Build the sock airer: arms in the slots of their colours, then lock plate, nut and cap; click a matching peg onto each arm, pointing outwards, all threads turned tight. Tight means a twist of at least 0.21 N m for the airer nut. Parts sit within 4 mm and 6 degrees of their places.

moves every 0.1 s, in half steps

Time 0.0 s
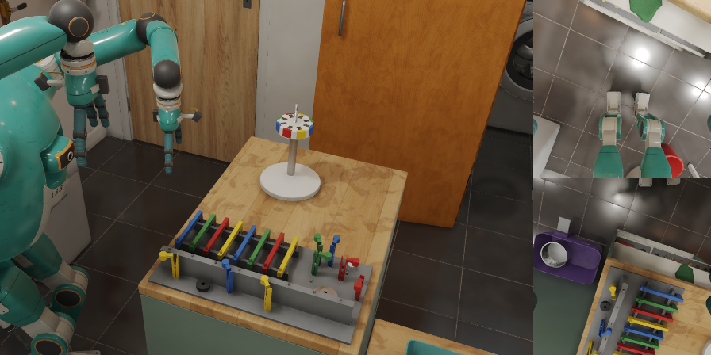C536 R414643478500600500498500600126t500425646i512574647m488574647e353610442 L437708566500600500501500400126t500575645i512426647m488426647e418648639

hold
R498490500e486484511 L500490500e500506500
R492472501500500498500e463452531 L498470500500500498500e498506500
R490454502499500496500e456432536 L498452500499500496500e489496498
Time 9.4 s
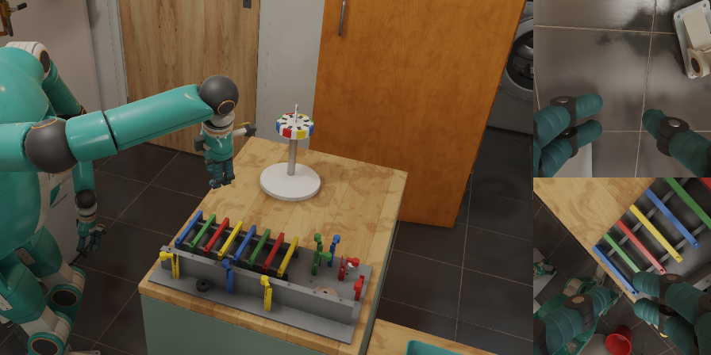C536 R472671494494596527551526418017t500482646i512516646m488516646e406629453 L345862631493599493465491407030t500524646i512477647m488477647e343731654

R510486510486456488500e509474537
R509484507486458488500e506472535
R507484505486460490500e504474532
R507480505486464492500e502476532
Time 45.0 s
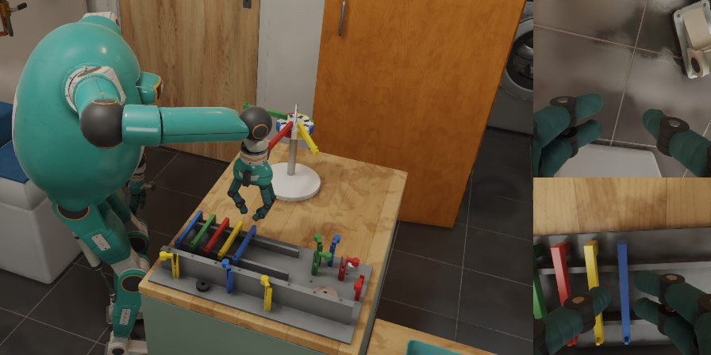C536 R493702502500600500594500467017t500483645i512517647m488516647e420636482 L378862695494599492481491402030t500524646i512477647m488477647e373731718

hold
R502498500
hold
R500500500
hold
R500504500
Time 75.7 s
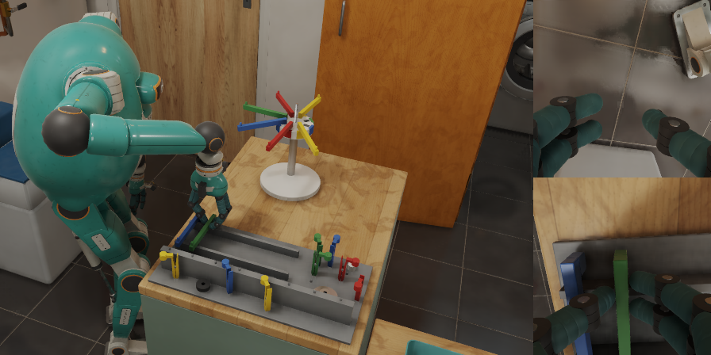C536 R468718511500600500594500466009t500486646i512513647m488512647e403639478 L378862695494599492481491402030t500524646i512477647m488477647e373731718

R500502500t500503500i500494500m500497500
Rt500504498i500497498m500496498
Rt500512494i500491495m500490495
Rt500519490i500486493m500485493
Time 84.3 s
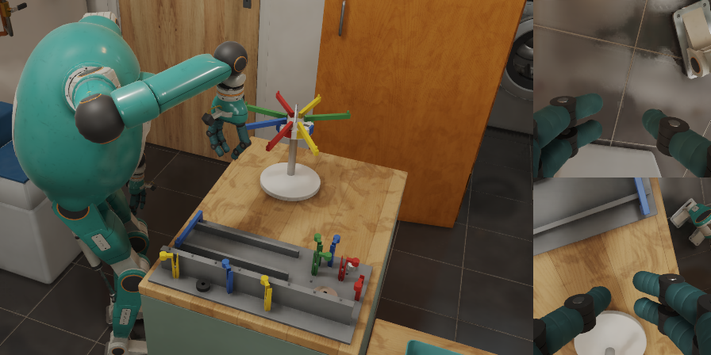C536 R477679523500600501416499555016t500483645i512516647m488516647e415634481 L378862695494599492481491402030t500524646i512477647m488477647e373731718

R424568438498476500500e401540477
R427572442498476500500
R436568448500478500500
R448562456500482500500
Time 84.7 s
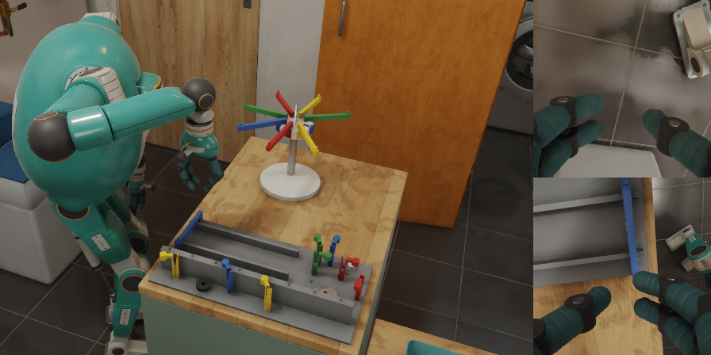C536 R461694510500600500408499540016t500483645i512516647m488516647e394642477 L378862695494599492481491402030t500524646i512477647m488477647e373731718

R464548470500488498500
R481534485500494500500
R491520493498496500500
R498508498498498500500
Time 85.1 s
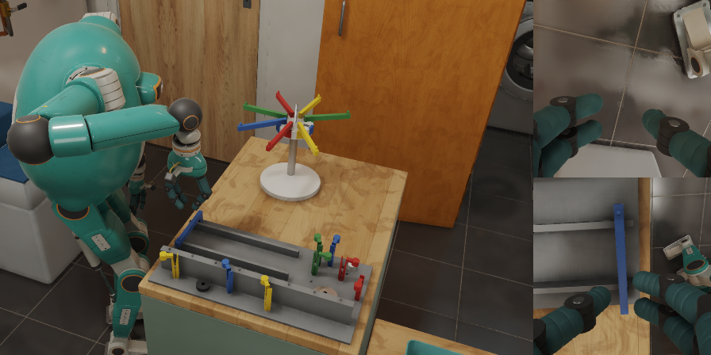C536 R456702506500600500406500533016t500483645i512516647m488516647e386644478 L378862695494599492481491402030t500524646i512477647m488477647e373731718

hold
hold
hold
R502518500
R502536502e504504499
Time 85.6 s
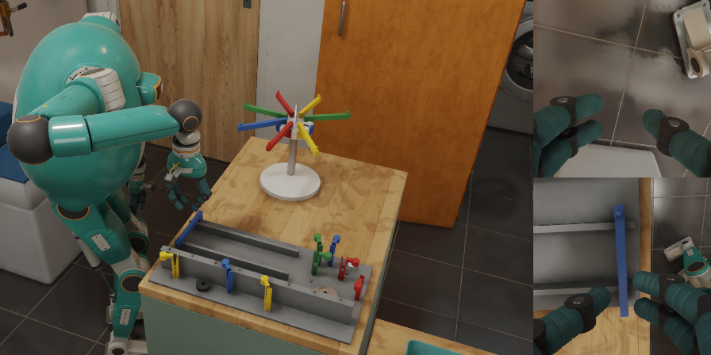C536 R456703506500600500406500533016t500483645i512516647m488516647e386644478 L378862695494599492481491402030t500524646i512477647m488477647e373731718

R502550502e506504499
R502556502e506500499
R500552500e506496499
R500542500t500504500i500496500m500495500e506498499
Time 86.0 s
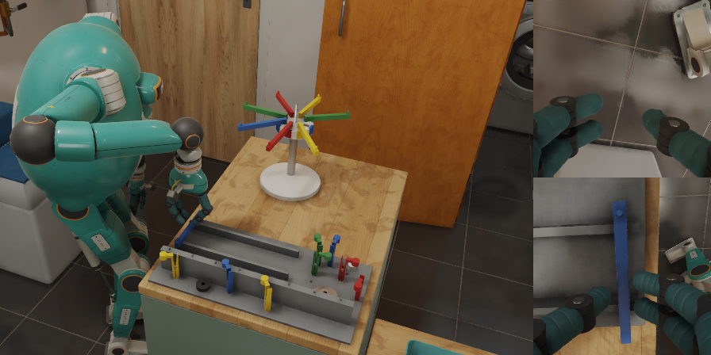C536 R456714506500600500406500533016t500483645i512516647m488516647e388644478 L378862695494599492481491402030t500524646i512477647m488477647e373731718

R500528500t500505500i500495500m500494500
R500518500t500505500i500495500
Rt500505500i500495500m500494500
Rt500499500i500494500m500499500
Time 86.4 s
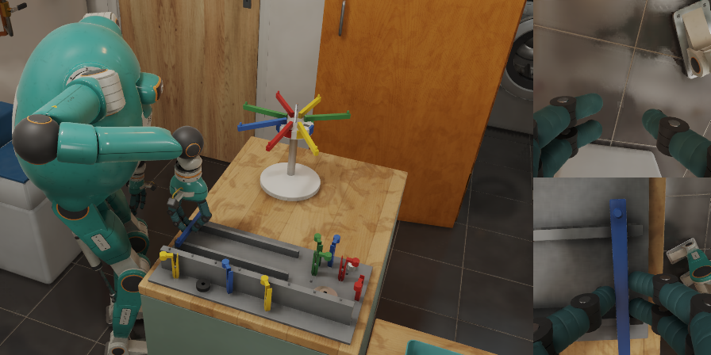C536 R456719506500600500406500533007t500487646i512512647m488512647e389643478 L378862695494599492481491402030t500524646i512477647m488477647e373731718

Rt500507497i500494498m500493497
Rt500515493i500489495m500488494
Rt500522488i500486492m500484492
Rt500521489
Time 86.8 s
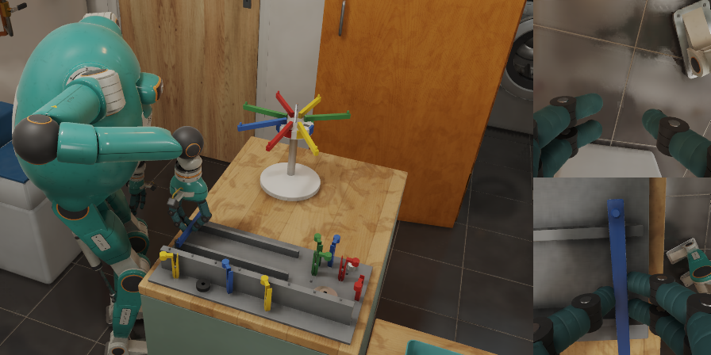C536 R456719506500600500406500533004t500488645i512510647m488510646e389643478 L378862695494599492481491402030t500524646i512477647m488477647e373731718

R500498500i500485493m500484493
R500484500
R502464502
R509434507500496500500
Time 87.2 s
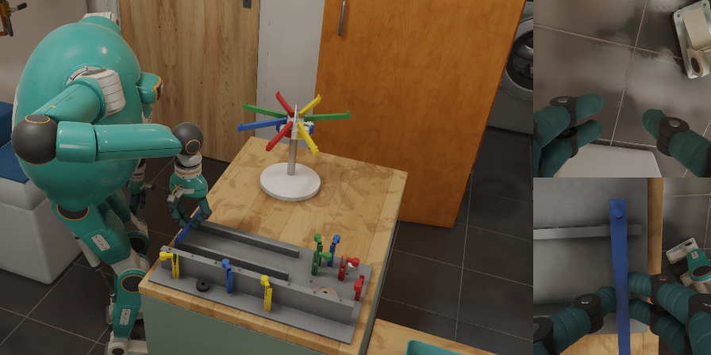C536 R457715506500600500406500533004t500489645i512510646m488510647e388643478 L378862695494599492481491402030t500524646i512477647m488477647e373731718

R520408513500490500500e516500497
R536398520500482500500e544496496
R550398530502476502500e569484498
R563406538502470502500e586472503
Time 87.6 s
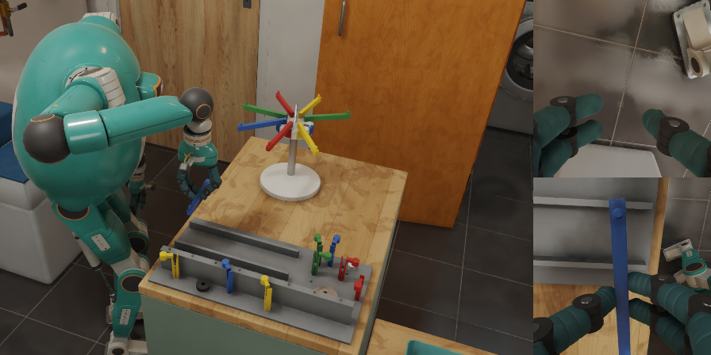C536 R464694511500600500402500522004t500489645i512510646m488510647e396642477 L378862695494599492481491402030t500524646i512477647m488477647e373731718

R572414542500464502500e597466511
R579424545500460502500
R586432548500460502500
R590438551500458500500
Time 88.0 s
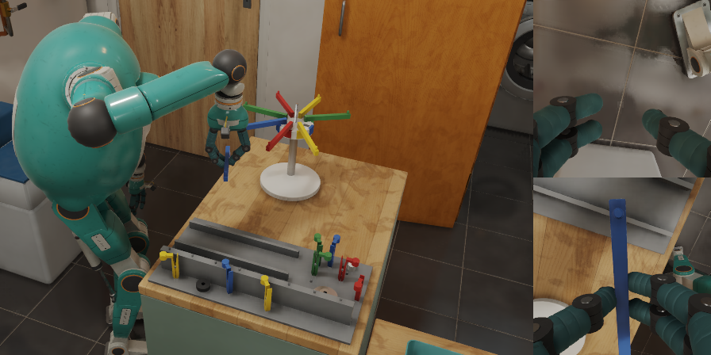C536 R480677521498600501400498494004t500489645i512510646m488510647e418634482 L378862695494599492481491402030t500524646i512477647m488477647e373731718

R593444555500456500500
R595452556500454500500e600462560
R597458556500452500500e593464567
R599462556500452500500
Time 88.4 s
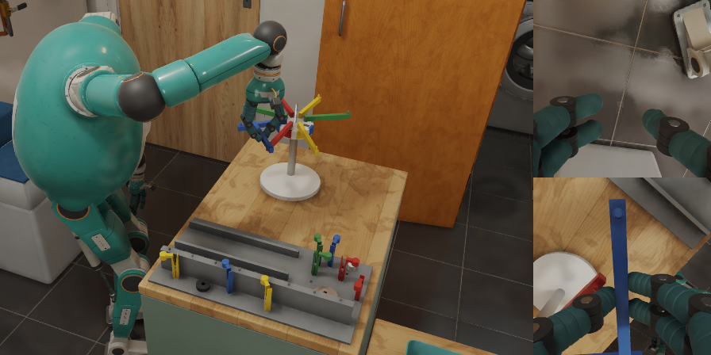C536 R500666533497600500408497461004t500489645i512510646m488510647e439626495 L378862695494599492481491402030t500524646i512477647m488477647e373731718

R599470558500452500500
R601478557500450500500
R601484557500450498500
R597494554498454498500
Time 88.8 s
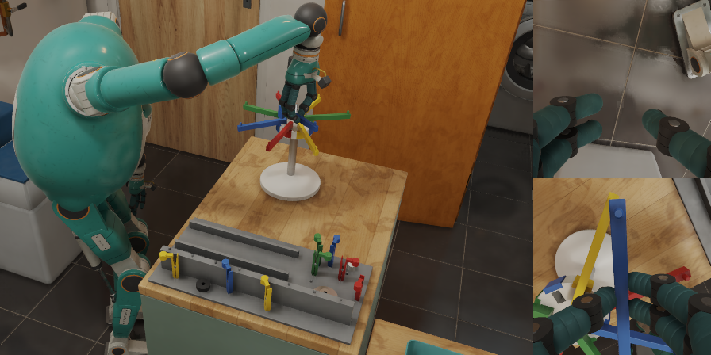C536 R521661546496600499428496430004t500489645i512510646m488510647e458624515 L378862695494599492481491402030t500524646i512477647m488477647e373731718

R590504551498458498500
R574520542500464498500
R558534532500470498500
R538540518500482498500
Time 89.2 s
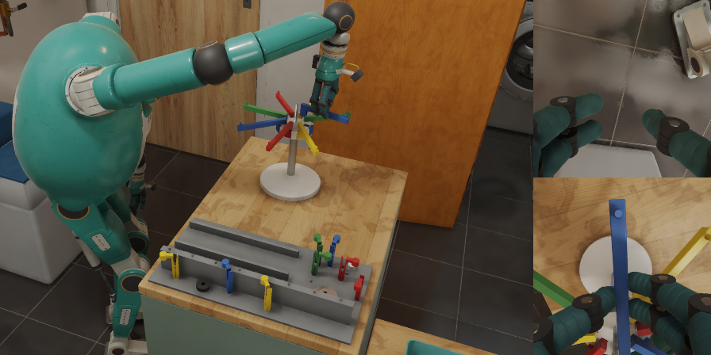C536 R537665556496600497450496413004t500489645i512510646m488510647e470627537 L378862695494599492481491402030t500524646i512477647m488477647e373731718

R517534507
R504518501500498498500
R500506500
hold
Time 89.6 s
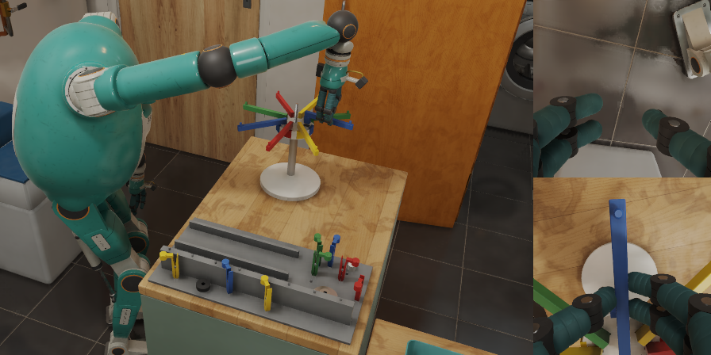C536 R539670557497600497453496412004t500489645i512510646m488510647e471630538 L378862695494599492481491402030t500524646i512477647m488477647e373731718

hold
hold
R500504500498500502500
R500508502496500503500
R500510502
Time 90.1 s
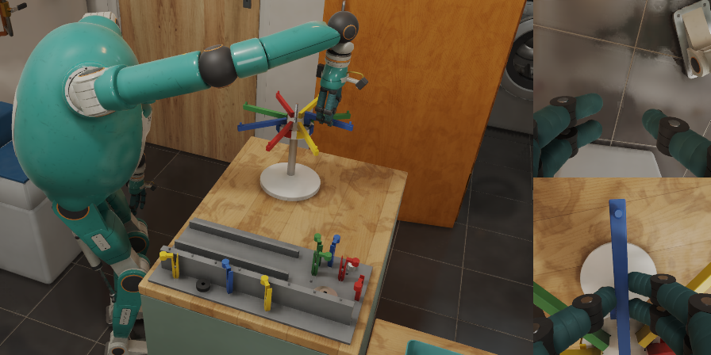C536 R539671557496600495453494412004t500489645i512510646m488510647e472630539 L378862695494599492481491402030t500524646i512477647m488477647e373731718

R500508500498500500500
R500510498
R500512500
R502512500
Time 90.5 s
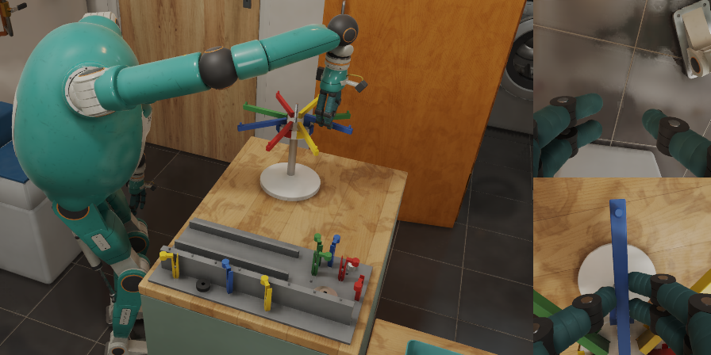C536 R539673557496600494453493412004t500489645i512510646m488510647e472631539 L378862695494599492481491402030t500524646i512477647m488477647e373731718

R502512500
R500512500
R500510498
R502510498
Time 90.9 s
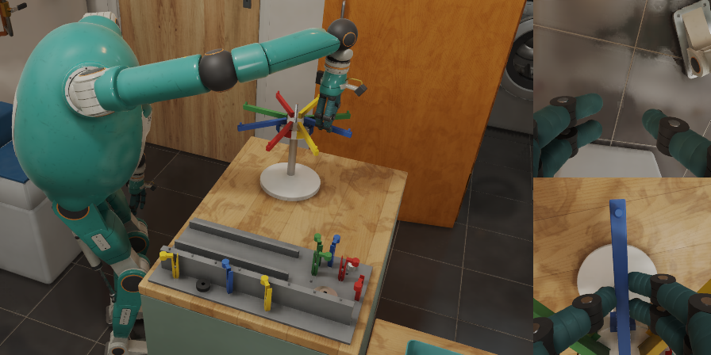C536 R539675557496600495453493412004t500489645i512510646m488510647e472632537 L378862695494599492481491402030t500524646i512477647m488477647e373731718

R502508500
R502506500
hold
hold
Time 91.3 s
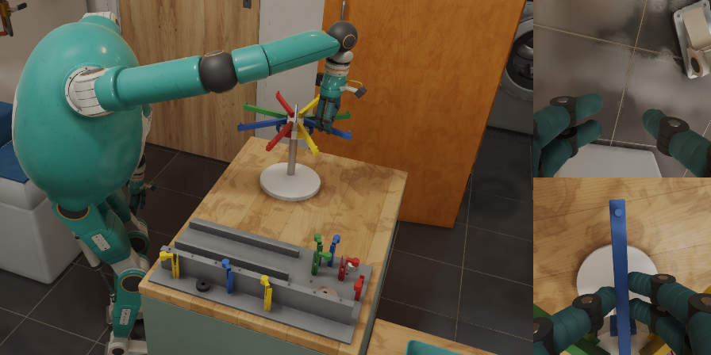C536 R539676557496600495453493412004t500489645i512510646m488510647e472632537 L378862695494599492481491402030t500524646i512477647m488477647e373731718

hold
R502502498498500502500
R502506498499500504500t500515493i500488494m500487494
Rt500505498i500496498m500496498
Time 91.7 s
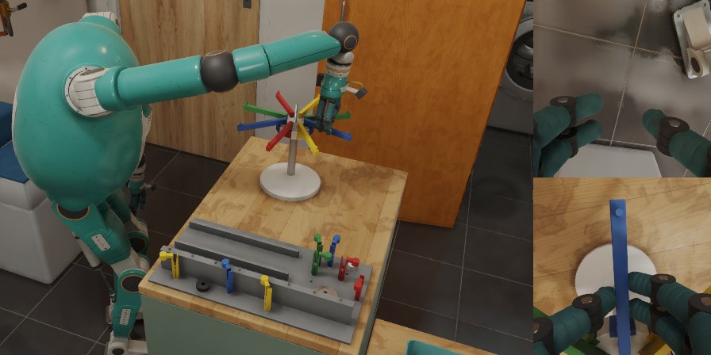C536 R539677557494600494454492412004t500489645i512510646m488510646e472633539 L378862695494599492481491402030t500524646i512477647m488477647e373731718

Rt500499500i500501500m500501500
R502502498t500498500i500502500m500502500
Rt500497500i500503500m500503500
Rt500497500i500504500m500503500
